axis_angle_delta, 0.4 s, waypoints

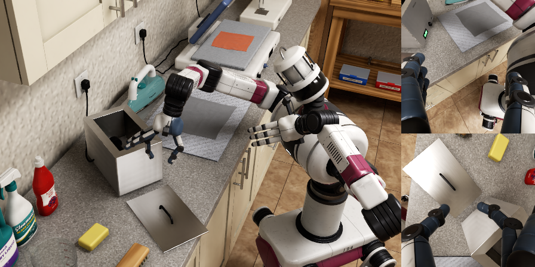R 724 -28 221, 35 13 -93, 86 -44 26, 44, tips 0 -39 145, 23 103 129, 0 22 147, -23 102 129. L 359 38 262, 19 -76 -62, -98 -17 -9, 126, tips 0 76 145, 23 -74 147, 0 -74 147, -23 -74 147. Camera 1127 1151 1236, -34 -73 -60, -92 40 3

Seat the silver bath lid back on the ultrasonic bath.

right position: -0.6 3.6 -5.0; rotation: -0.28 0.01 0.96 17.3; gripper: 2.5; thumb: 0.0 1.4 0.0; index: 0.0 -0.1 0.0; middle: 0.0 -0.5 -0.1; ring: 0.0 0.0 0.0
left position: 0.1 -0.1 0.0; rotation: -0.71 0.24 -0.67 0.2
